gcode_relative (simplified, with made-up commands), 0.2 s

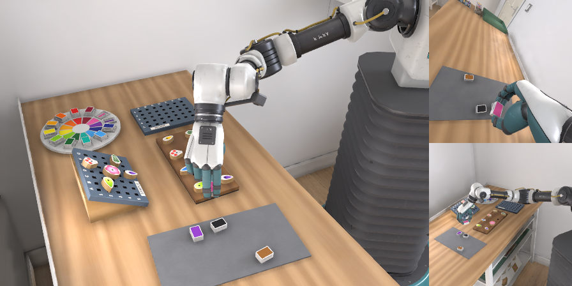R 501 -573 118, 0 1 -100, 100 1 0, 28, tips 15 26 124, 24 69 125, 6 69 125, -10 41 57, -22 41 51. Base. Camera 1154 -503 703, -81 -8 -58, -11 99 1

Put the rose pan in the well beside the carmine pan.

G91 G1 X2.0 Y-14.2 Z-0.1 A-0.2 B0.0 C0.5 S12.6
M100 (thumb) 0.0 -1.1 0.0
M100 (index) 0.5 1.3 0.0
M100 (middle) 0.0 0.9 0.0
M100 (ring) 0.2 1.8 -0.9
